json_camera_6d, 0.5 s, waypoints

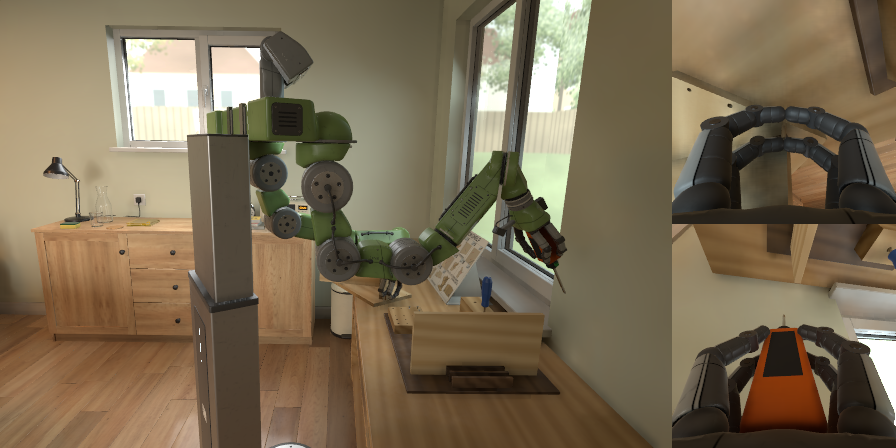R 524 72 968, 54 80 27, -17 -21 96, 29, tips 18 -22 145, 18 23 144, -18 26 146, -18 -25 146. L 213 297 1556, -11 96 27, -55 17 -82, 0, tips 18 7 130, 18 -6 130, -18 -6 128, -18 7 128. Base. Camera 1362, 1 -98 -20
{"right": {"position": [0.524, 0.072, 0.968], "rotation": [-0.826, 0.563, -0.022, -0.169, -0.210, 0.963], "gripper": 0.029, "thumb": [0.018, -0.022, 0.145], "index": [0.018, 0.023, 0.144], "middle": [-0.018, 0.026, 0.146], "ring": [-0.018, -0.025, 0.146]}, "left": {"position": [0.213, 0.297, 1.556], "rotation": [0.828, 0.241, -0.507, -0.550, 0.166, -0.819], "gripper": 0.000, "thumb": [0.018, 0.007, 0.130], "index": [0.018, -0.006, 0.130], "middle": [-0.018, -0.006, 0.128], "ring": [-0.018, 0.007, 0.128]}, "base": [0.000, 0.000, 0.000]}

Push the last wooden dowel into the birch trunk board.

{"right": {"position": [0.524, 0.071, 0.968], "rotation": [-0.830, 0.557, -0.025, -0.169, -0.209, 0.963], "gripper": 0.014, "thumb": [0.019, 0.012, 0.126], "index": [0.020, -0.026, 0.109], "middle": [-0.016, -0.024, 0.117], "ring": [-0.016, 0.025, 0.115]}, "left": {"position": [0.219, 0.262, 1.527], "rotation": [0.769, 0.248, -0.590, -0.632, 0.149, -0.761], "gripper": 0.003, "thumb": [0.018, 0.011, 0.130], "index": [0.018, -0.011, 0.131], "middle": [-0.018, -0.013, 0.130], "ring": [-0.018, 0.013, 0.130]}, "base": [0.000, -0.001, 0.000]}
